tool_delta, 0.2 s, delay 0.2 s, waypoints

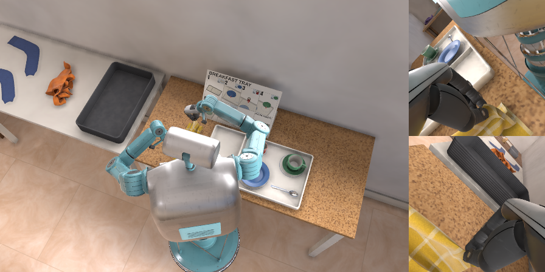R -138 1737 997, 0 100 0, -93 0 37, 0, tips 14 33 124, 18 43 123, 4 44 124. L -206 1765 795, 0 100 -1, -93 0 37, 0, tips 16 -42 123, 20 -56 126, 4 -50 124. Base. Camera 1847, -4 89 45, 100 4 0

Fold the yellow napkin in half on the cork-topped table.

R500453487500500500501t503519494i502492496m500498498 L501456495501500500500t501488495i500513495m501503498 B500500500
